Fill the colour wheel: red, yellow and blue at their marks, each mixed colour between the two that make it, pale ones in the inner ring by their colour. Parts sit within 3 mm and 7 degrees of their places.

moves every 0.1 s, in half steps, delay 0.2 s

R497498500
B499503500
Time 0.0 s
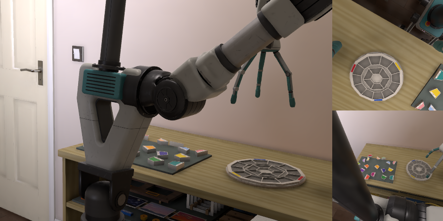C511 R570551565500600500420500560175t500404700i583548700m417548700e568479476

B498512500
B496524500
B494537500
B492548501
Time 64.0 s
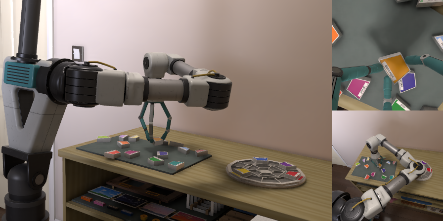C511 R491606646500600500581500441034t500485699i536520700m487507700e535547570

R624498395499474499500e503490350
R624498395499474499500
R624498395499476499500
R624496395499476499500
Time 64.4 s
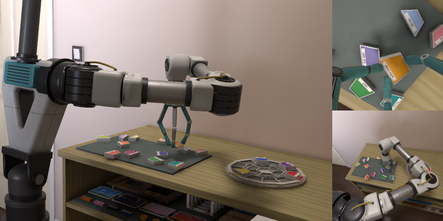C511 R511606630500600500588500452034t500485699i536520700m487507700e538545546

R624496395499476499500
R624496395500474500500
R624498395500474500500
R624498395499474499500
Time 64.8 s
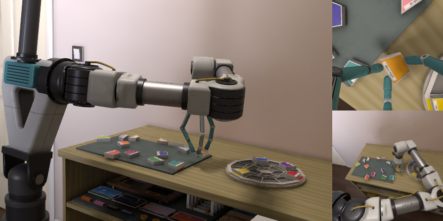C511 R532606613500600500594500465034t500485699i536520700m487507700e535544524

R624500395499476499500
R621504398499476499500
R610508409499478499500
R591510424500482497500
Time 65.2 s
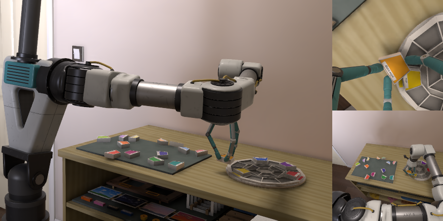C511 R554606595500600500598500479034t500485699i536520700m487507700e530543510

R562510446500486497500
R536510468
hold
R503502494
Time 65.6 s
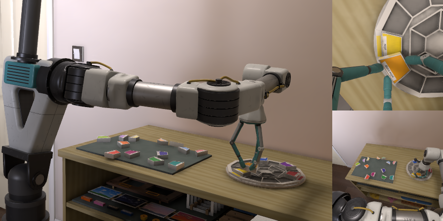C511 R570609582500600500599500490034t500485699i536520700m487507700e527543503

R499498499
hold
hold
hold
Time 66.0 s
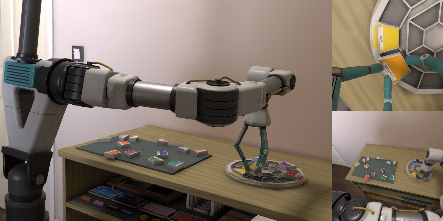C511 R573610580500600500600500492034t500485699i536520700m487507700e527543503

hold
hold
R496496501
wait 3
R497502500
R497510500
R497520500
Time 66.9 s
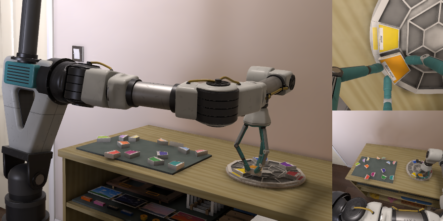C511 R572610580500600500600500492034t500485699i536520700m487507700e527543503

R497526500
R496524498
R496518498
R497510500
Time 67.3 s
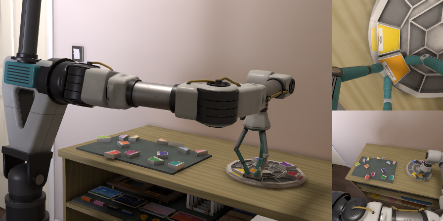C511 R572613580500600500600500492034t500485699i536520700m487507700e527543503

hold
hold
hold
hold
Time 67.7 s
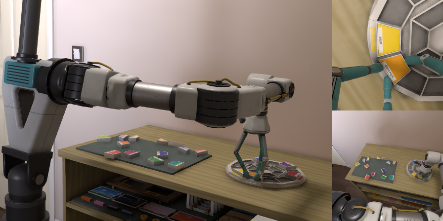C511 R572616580500600500600500492034t500485699i536520700m487507700e527544503

Rt500495499i507504500m495503499
Rt500497499i508505500m496502499
Rt500497499i509505500m496502499
Rt500495500i503502500m496502500
Rt500496501i498499500
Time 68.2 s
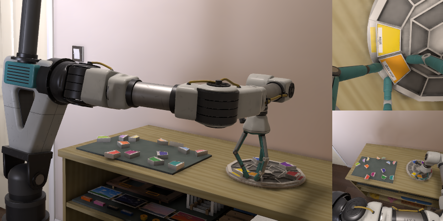C511 R572616580500600500600500492042t500482698i541523700m484509699e527544503

Ri496498500
hold
hold
hold
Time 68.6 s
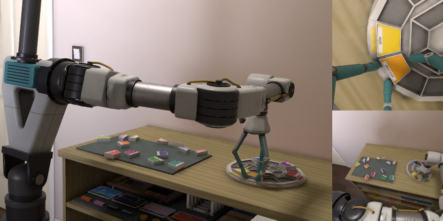C511 R572616580500600500600500492049t500478699i542524700m481511699e527544503

R497490500
R496480498
R490468504500498500500
R480460511
R460456530500492500500
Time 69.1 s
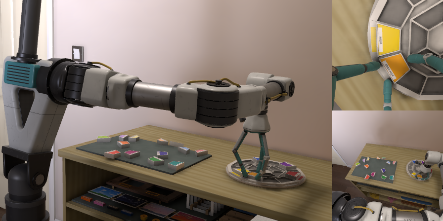C511 R572614580500600500600500492048t500478699i541523700m481511699e527543503

R434456549500488500500
R405466571500482500500
R383478586500480500500e519502540
R373490596500478500500e523502553
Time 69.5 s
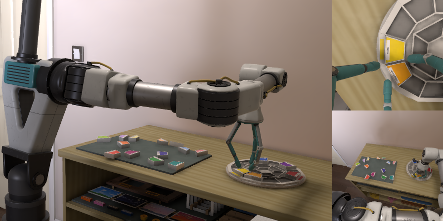C511 R566608585500600500600500496048t500478699i541523700m481511699e528543504

R368494599500476500500e525502561
R365496599499476501500e528504576
R365496599500476503500
R366496600500476503500
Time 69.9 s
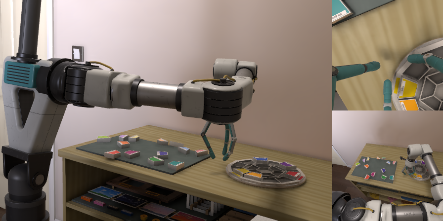C511 R545606601501600500600499509048t500478699i541523700m481511699e531543512

R366498600501476501500
R365498599501476501500
R365498599500476500500e514508625
R365496599500476500500e507504635
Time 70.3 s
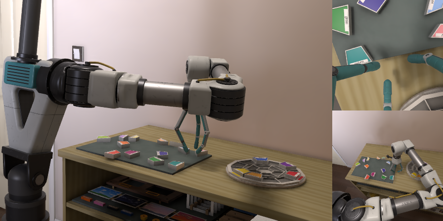C511 R523606618500600500597500523048t500478699i541523700m481511699e536545529

R366496600500474500500e498502640
R365498599501474501500
R366498597501476501500
R366498597501476501500
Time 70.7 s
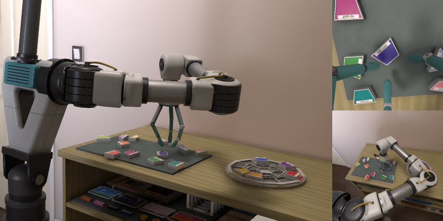C511 R499606637500600500592500538048t500478699i541523700m481511699e537546559

R368498599500476500500
R366498600501476499500
R366498600503476500500
R365498599503476500500
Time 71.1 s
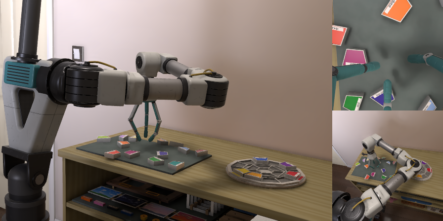C511 R480606651500600499587500549048t500478699i541523700m481511699e532546578

R366500597501476501500
R368506596501476501500
R375512592501478501500
R392518578503480500500
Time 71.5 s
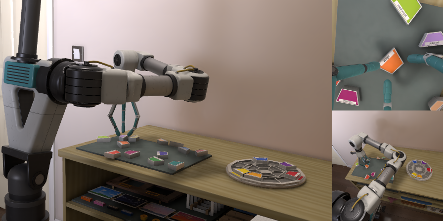C511 R458606668500600500579500561048t500478699i541523700m481511699e520546602

R417520560501484499500
R447520537
R470514521
R488508508501498501500
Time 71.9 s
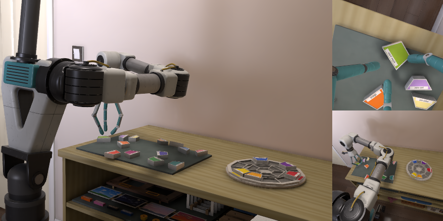C511 R440610681501600499572500570048t500478699i541523700m481511699e503547621

hold
hold
hold
hold
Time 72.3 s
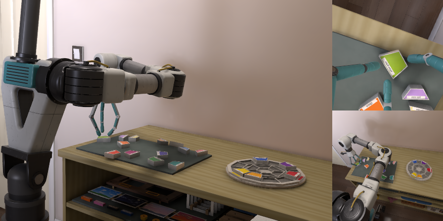C511 R439611682500600500571500570048t500478699i541523700m481511699e502548621

hold
hold
R497500497
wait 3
R497510500
R496520498
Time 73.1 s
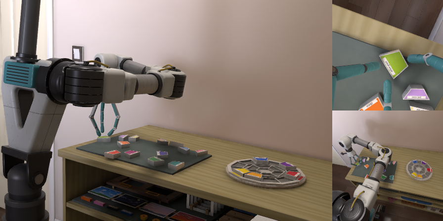C511 R439611682500600500571500570048t500478699i541523700m481511699e503548621

R496528498
R497526500
R497518500
hold
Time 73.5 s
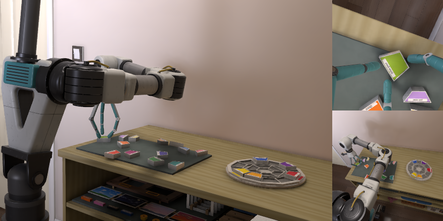C511 R439614682500600500571500570048t500478699i541523700m481511699e503549621

hold
hold
Rt500505501i494497500m505497501
hold
Rt500506500m505497500
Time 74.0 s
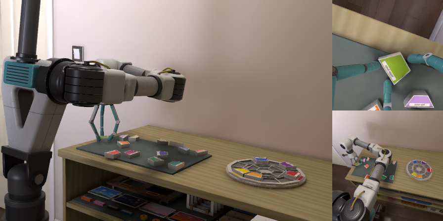C511 R438616682500600500571500570048t500478699i541523700m481511699e503551621

hold
Rt500503499i497498499
Rt500503499i495497499
Rt500504499i494496499
Rt500504498i493495499m503499499
Ri492494499m504499499
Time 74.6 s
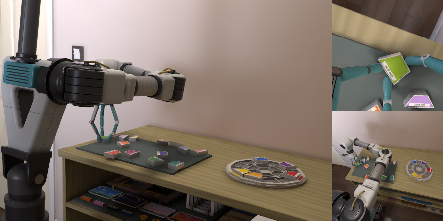C511 R439616682500600500571500570036t500484700i536521699m485508700e503551621

Rm505499499
hold
hold
R497478500
R499458499
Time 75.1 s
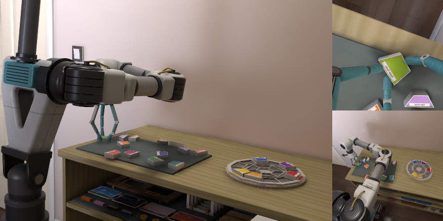C511 R439616682500600500571500570034t500485699i536521700m487507699e503551621

R503442494
R507440490
R509456492
hold
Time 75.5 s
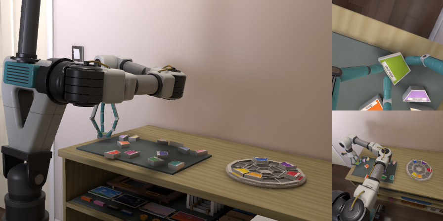C511 R439611682500600500571500570034t500485699i536521700m487507699e503548621

hold
R497496500
hold
hold
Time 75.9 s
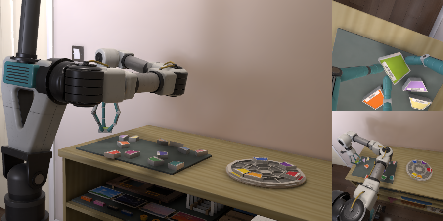C511 R440606681500600500571500570034t500486699i536521700m487507699e504545620

R504498496500504500500
R514498489500508500500
R539498474500518500500
R566498456501530499500
R598498437500544500500
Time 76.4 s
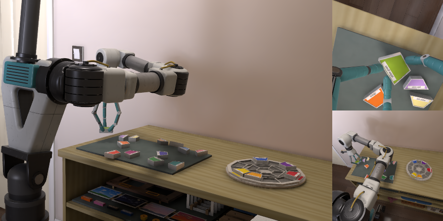C511 R442606680500600500573500568034t500485699i536521700m487507699e505545619

R619498422500554500500
R631498414500562500500
R636498411499564499500
R636498411499564499500
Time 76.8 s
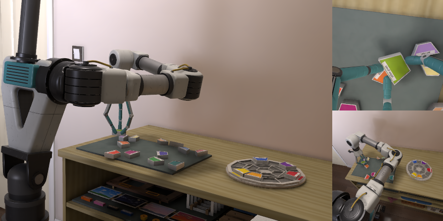C511 R461606668500600501590500544034t500486699i536521700m487507699e520546602

R636498411497564500500e567496362
R636496411499564499500
R636496411499564499500
R636496411499564499500
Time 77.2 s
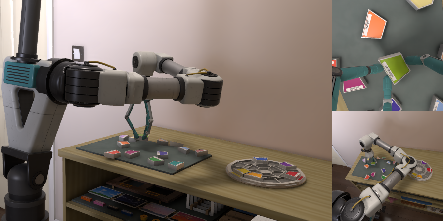C511 R481606655500600500599500513034t500486699i536521700m487507699e529547585

R638498410500564500500
R639498411500564500500
R638498410500564500500
R636498411499564499500
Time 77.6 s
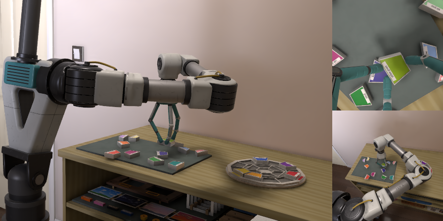C511 R505606641500600501597500476034t500486699i536521700m487507699e536546562

R636496411499562499500
R638496413499564499500e491490395
R636498411499564499500e488490406
R635502413499562499500e486492419
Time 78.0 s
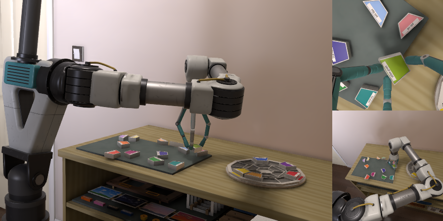C511 R528606626499600500582501443034t500486699i536521700m487507699e537546540

R628506417499558499500e485496426
R609510429500550497500
R585512444500540497500
R553510466500526497500
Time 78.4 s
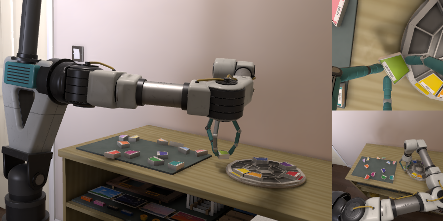C511 R551607612499600500557500418034t500486699i536521700m487507699e535545526

R527508482500514500500
hold
R500500497
R499498499500500497500
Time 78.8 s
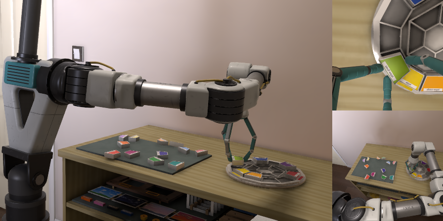C511 R560609606500600500544500410034t500486699i536521700m487507699e534545521

hold
R497496500
hold
hold
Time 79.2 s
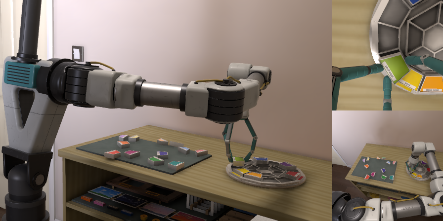C511 R560610605500600500544500410034t500486699i536521700m487507699e534545520

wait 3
R494502500
R494510500500502500500
R494520500
R497526500
R497524500
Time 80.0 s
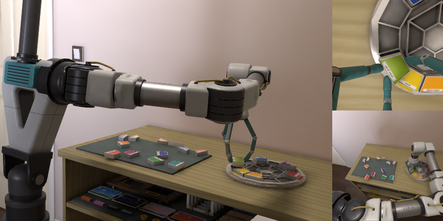C511 R560610606500600500544500410034t500486699i536521700m487507699e534545520

R497520500
hold
R497504500
hold
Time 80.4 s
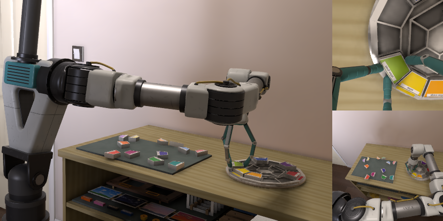C511 R560615606500600500543500410034t500486699i536521700m487507699e534546520

hold
hold
Rt500494500i505503500m495503500
Rt500495500i508505500m496502499
Rt500495500i508505500
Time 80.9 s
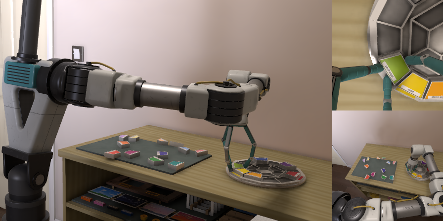C511 R560616606500600500543500410034t500486699i536521700m487507699e534546520

Rt500497500i504502500m496503500
Rt500498501i499499500m497502501
Ri497498500
hold
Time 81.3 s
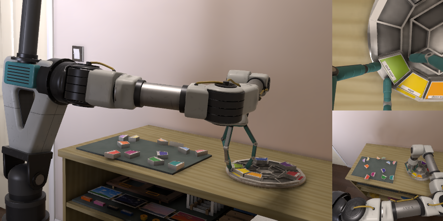C511 R560616606500600500543500410047t500479698i544525700m483509699e534546520

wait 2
R497490500
R497480500
R490468504
R481458509500502500500
